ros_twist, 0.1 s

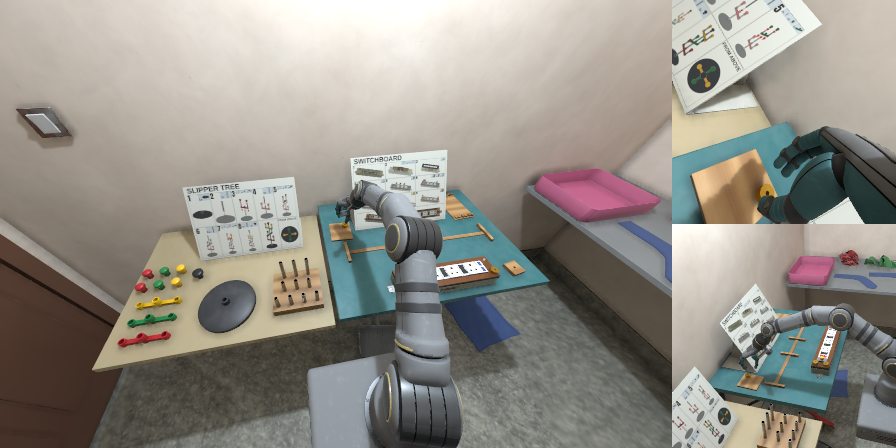R 671 0 87, -1 0 -100, 93 36 -1, 31, tips 13 18 104, 20 61 105, 6 61 105. Base. Head -10 44. Camera 21 145 695, 71 -12 -69, -17 -98 0

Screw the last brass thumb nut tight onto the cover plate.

twist: {linear: {x: 0.037, y: -0.021, z: -0.093}, angular: {x: 0.00, y: 0.02, z: -0.05}}
gripper: {position: 0.031}
thumb: {thumb_x: 0.000, thumb_y: 0.000, thumb_z: 0.000}
index: {index_x: 0.000, index_y: 0.000, index_z: 0.000}
middle: {middle_x: 0.000, middle_y: 0.000, middle_z: 0.000}
cmd_vel: {linear: {x: 0.000, y: 0.000}, angular: {z: 0.00}}
head: {pan: 0.00, tilt: 0.00}
